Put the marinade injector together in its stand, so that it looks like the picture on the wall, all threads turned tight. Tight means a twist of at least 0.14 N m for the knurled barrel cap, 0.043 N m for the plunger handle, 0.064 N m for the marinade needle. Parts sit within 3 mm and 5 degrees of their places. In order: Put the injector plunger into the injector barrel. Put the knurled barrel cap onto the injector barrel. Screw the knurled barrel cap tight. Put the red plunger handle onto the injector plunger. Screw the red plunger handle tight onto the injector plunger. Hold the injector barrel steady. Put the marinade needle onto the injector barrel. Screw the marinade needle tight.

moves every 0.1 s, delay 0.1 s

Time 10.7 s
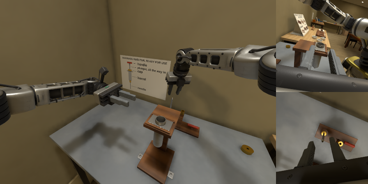C529 R550576382499597524600500504036e574516300 L496552329585500447447500415034e413535298

hold
R500500500
hold
R500501500500500500497
R500506500
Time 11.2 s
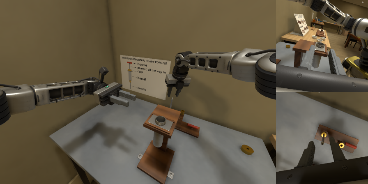C529 R550577382499597524600500504033e574517301 L496551330585500447447500415034e413535298

R500513499500500500496
R500521499
R500527500
R500524500
R500516500500500500490
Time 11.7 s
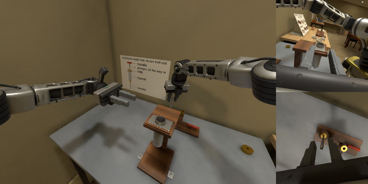C529 R550588382499597524600500504029e575521302 L496552329585500447447500415034e413535298

R500508499
R500503500500500500481
hold
R500500500
hold
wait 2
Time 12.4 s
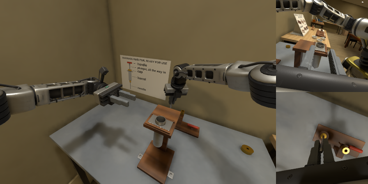C529 R550590382499597524600500504007e575522302 L496551330585500447447500415034e413535298

R500499500
R500494500
R500486500
R500473500
R500462499
R500454495500498500500
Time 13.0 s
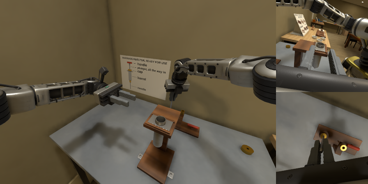C529 R550582381499597524600500504007e575520301 L496551330585500447447500415034e413535298

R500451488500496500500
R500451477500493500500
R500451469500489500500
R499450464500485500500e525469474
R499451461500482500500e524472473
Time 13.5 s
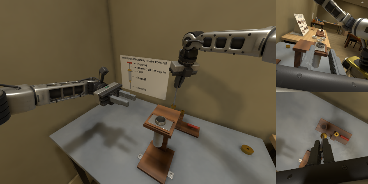C529 R550553369495597524598500521007e585502291 L496552330585500447447500415034e413535298

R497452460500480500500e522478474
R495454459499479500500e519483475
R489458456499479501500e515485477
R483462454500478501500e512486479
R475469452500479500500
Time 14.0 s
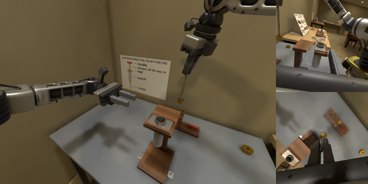C529 R547531348487597521585500552008e593493280 L496551330585500447447500415034e413535298

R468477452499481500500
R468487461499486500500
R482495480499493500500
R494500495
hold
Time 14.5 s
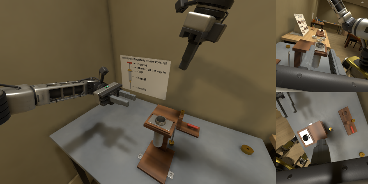C529 R534523330483597517570500571000e595489274 L496551330585500447447500415034e413535298

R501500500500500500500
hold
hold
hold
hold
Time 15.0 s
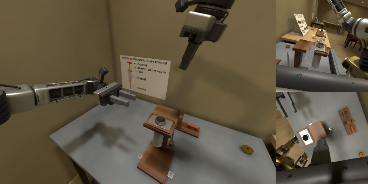C529 R535523330483597517570500571000e595489273 L496551330585500447447500415034e413535298

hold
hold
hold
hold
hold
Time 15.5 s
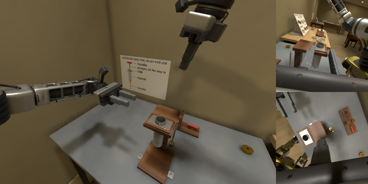C529 R535523330483597517570500571000e595489273 L496551330585500447447500415034e413535298

R502506500500500500510
R506514499500498500513
R512526499501494501500
R518536498501488501511
R522547497501478502500
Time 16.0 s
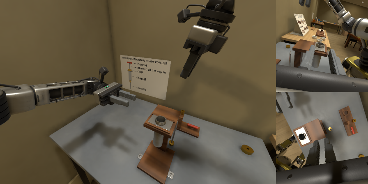C529 R539533330481597517563499578024e602495273 L496551330585500447447500415034e413535298

R523554498501470503512e530536496
R522557499501464504500e525537497
R518557501501461505500e517536502
R508555509501461505500e504531513
R497550518501465504500e490525525
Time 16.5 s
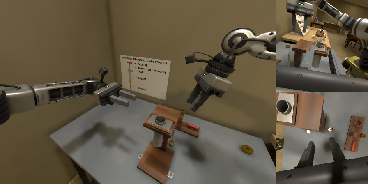C529 R549560329468595503510501599036e613511272 L496551330585500447447500415034e413535298

R486541523500474503500e479517531
R482532522500483502500
R487523514500492501500
R494516506501497500500
R499508501
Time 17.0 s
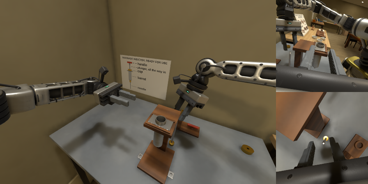C529 R543578339465593490475501597036e604520285 L496551329585500447447500415034e413535298

R500503500
hold
hold
R500505500500500500497
R500512500500500500493
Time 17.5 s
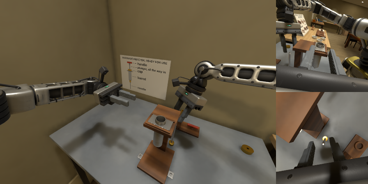C529 R543581339465593491475500597033e604521286 L496551330585500447447500415034e413535298

R500522500
R500527501
R500523501
R500516500500500500490
R500508500
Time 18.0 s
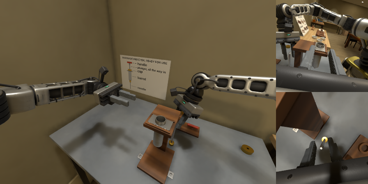C529 R543591339465593491475500597019e604526287 L496551329585500447447500415034e413535298

R500503500500500500481
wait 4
R500500500
R500499500
R500494500
R500486500
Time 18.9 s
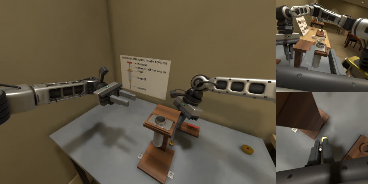C529 R543592339465593491475500597007e604526287 L496551330585500447447500415034e413535298

R500474500
R500464500e500482496
R500456500500502500500
R499452501500505500500
R499447501500508500500
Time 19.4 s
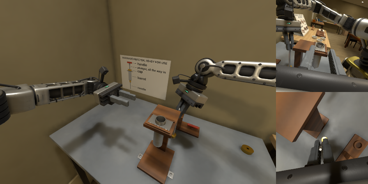C529 R543575339465593492477500597007e604520286 L496551330585500447447500415034e413535298

R499443500500512500500
R499441500500516500500e498473490
R499440500500519500500e496472490
R498440500500521500500e494472490
R496440498500522500500e492472489
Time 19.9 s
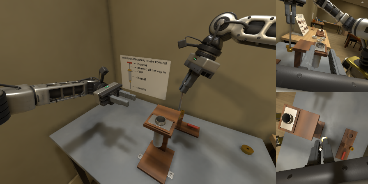C529 R542544340464593501505500600007e603507281 L496551330585500447447500415034e413535298

R492441495500523500500
R487444489500523500500
R479453480500522500500
R471466471500520500500
R465484464500518500500e493478482
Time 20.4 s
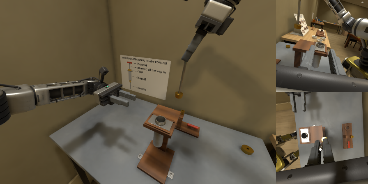C529 R533514331469593517548500588007e596490274 L496551330585500447447500415034e413535298

R464500462500515500500e494481483
R469514468500510500500
R476521476500506501500
R486521486
R495515494499501500500
